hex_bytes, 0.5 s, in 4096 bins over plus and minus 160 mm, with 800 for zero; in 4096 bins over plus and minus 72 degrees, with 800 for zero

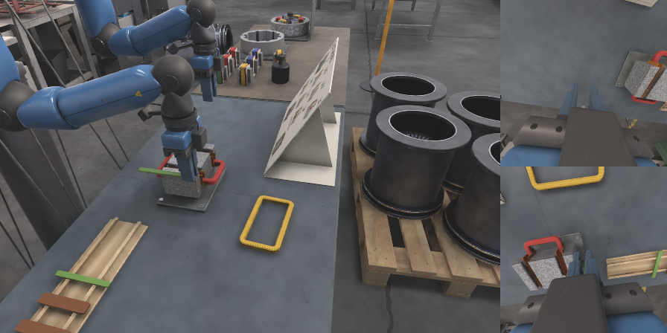R -147 456 592, 0 100 -1, -25 -1 -97, 11. L -128 416 911, 0 100 0, -24 0 -97, 25. Base. Camera 583, -2 60 80, 100 3 0

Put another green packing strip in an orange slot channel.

91357E915800800800FF4800800800800800800BBE800800800
